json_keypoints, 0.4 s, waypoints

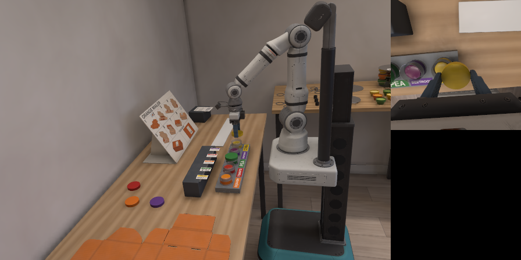R 329 84 97, 0 -1 -100, 2 -100 1, 59. Base. Camera 47 1439 730, 32 -86 -39, -95 -29 -13
{"arm": {"points": [329.0, 85.4, 216.9, 328.3, 123.6, 96.4, 330.2, 44.6, 97.3]}, "base": [0.0, 0.0, 0.000]}

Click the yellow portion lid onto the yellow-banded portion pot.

{"arm": {"points": [329.5, 116.7, 203.5, 328.6, 153.8, 83.5, 330.5, 79.7, 83.4]}}
